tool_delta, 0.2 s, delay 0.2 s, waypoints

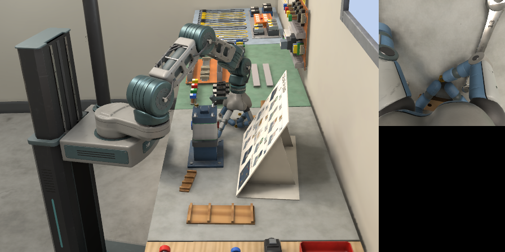R 137 925 1817, -6 99 -8, 62 10 78, 127, tips 0 -125 136, 15 0 126, 0 21 124, -16 0 126. Base. Camera 1713, -2 44 90, 100 5 0

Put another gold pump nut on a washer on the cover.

R500499499t500499499i493500502m500500500r507500502 B500500501
